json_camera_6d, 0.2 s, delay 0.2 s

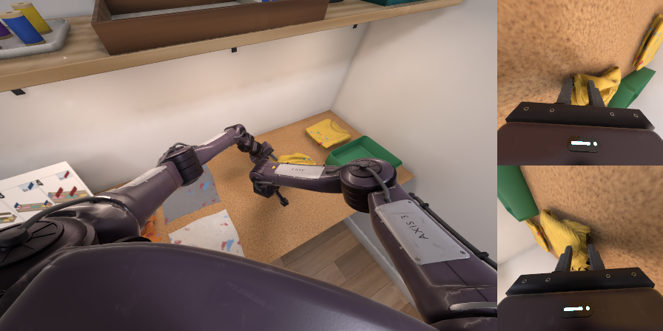R 162 60 780, 50 -9 86, -61 67 43, 31. L 124 -25 861, 65 35 67, 69 -64 -33, 29. Base. Camera 712, 0 -59 -81
{"right": {"position": [0.162, 0.060, 0.780], "rotation": [0.610, 0.741, -0.281, -0.613, 0.666, 0.426], "gripper": 0.031}, "left": {"position": [0.124, -0.025, 0.861], "rotation": [-0.315, -0.681, 0.661, 0.692, -0.642, -0.331], "gripper": 0.029}, "base": [0.000, 0.000, 0.000]}

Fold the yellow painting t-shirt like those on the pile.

{"right": {"position": [0.163, 0.061, 0.780], "rotation": [0.610, 0.740, -0.283, -0.612, 0.667, 0.425], "gripper": 0.021}, "left": {"position": [0.124, -0.025, 0.863], "rotation": [-0.315, -0.682, 0.660, 0.693, -0.640, -0.331], "gripper": 0.020}, "base": [0.000, 0.000, 0.001]}
